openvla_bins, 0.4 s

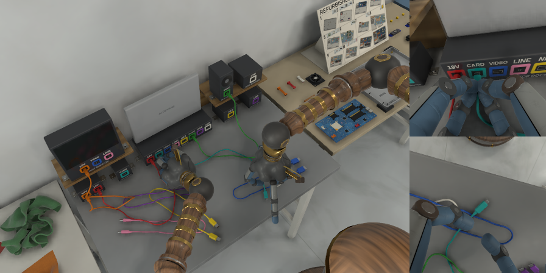R 222 168 1258, 5 61 79, -100 8 0, 24, tips 0 -21 163, 146 0 157, 0 22 162, -146 0 157. L -155 94 1373, -51 -28 81, 45 -89 -2, 3, tips 0 11 177, 9 0 177, 2 -12 178, -11 2 178. Base. Camera 1184, -5 -60 -80

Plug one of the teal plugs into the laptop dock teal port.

128 128 128 128 128 128 31 128 128 128 128 128 128 128 128 128 128 128 128 124 123 131 128 128 128 0 128 128 128 128 128 128 128 128 128 128 128 128 128 128 128
